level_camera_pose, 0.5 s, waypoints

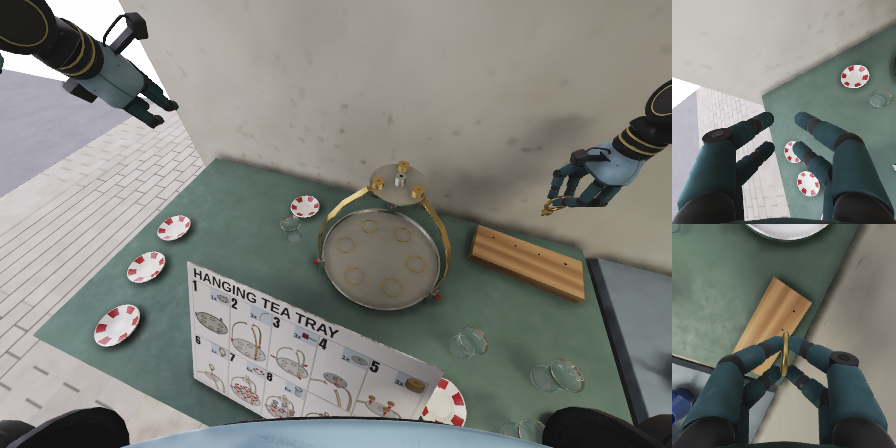R 501 399 379, -9 99 6, -7 -7 100, 2, tips 19 -7 130, 19 11 130, -19 8 130, -19 -10 130. L -327 225 451, 0 77 64, 71 45 -54, 21, tips 19 18 131, 19 -18 131, -19 -18 131, -19 18 131. Base. Head 0 52. Camera 635, 0 79 61, 100 0 0
R625600345491599506493493600002t500500500i500500500m500500500r500500500 L418556363500577564571545446021t500500500i500500500m500500500r500500500 B500500500 E500500

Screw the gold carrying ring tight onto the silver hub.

R590580350485599506434486574000t500513494i500480490m500481490r500519491 Li500499500m500499500
